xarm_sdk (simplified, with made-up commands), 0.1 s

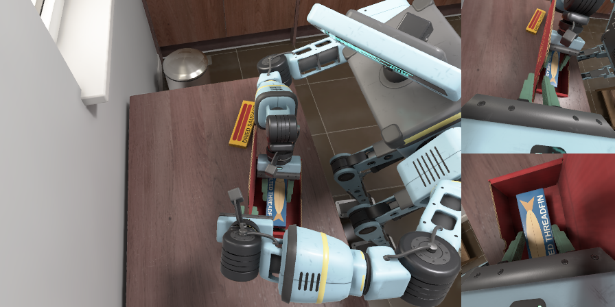R 493 156 53, 11 44 -89, 97 -25 0, 55. L 588 257 195, -17 -70 -69, -97 24 -1, 18. Base. Camera 631 621 974, -3 -56 -82, -99 14 -6
right.set_servo_cartesian([493.2, 156.4, 53.1, -179.8, -26.8, 75.7])
right.set_gripper_position(422)
left.set_servo_cartesian([587.6, 256.5, 195.1, -179.2, -46.0, -104.4])
left.set_gripper_position(136)
base.move(0.0, 0.0, 0.0)

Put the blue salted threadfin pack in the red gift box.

right.set_servo_cartesian([493.2, 155.6, 41.4, -179.8, -26.8, 75.6])
right.set_gripper_position(401)
left.set_servo_cartesian([583.1, 237.5, 176.0, -179.2, -46.0, -104.3])
left.set_gripper_position(98)
